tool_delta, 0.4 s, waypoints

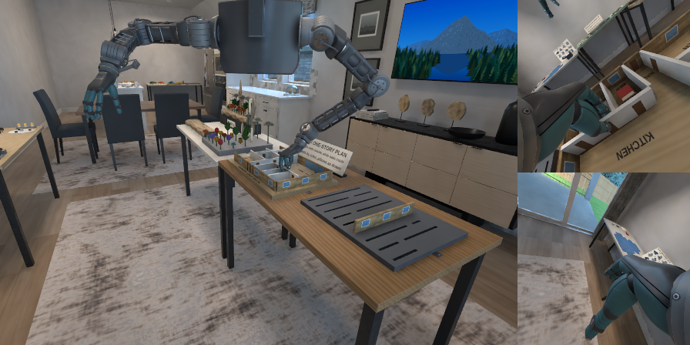R -522 160 937, 0 100 0, -17 0 -99, 96, tips 15 -12 123, 21 106 124, 4 106 125, -13 107 122. L 144 478 1242, -4 100 -7, 90 7 43, 3, tips 15 -39 125, 24 -57 125, 5 -56 125, -11 -43 56. Base. Camera 1366, 1 37 93, 100 -2 0

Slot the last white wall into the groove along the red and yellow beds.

R500500500500500499500t500500500 L499501505500503500497t502481493i498508497m500510495r500500500 B500500500
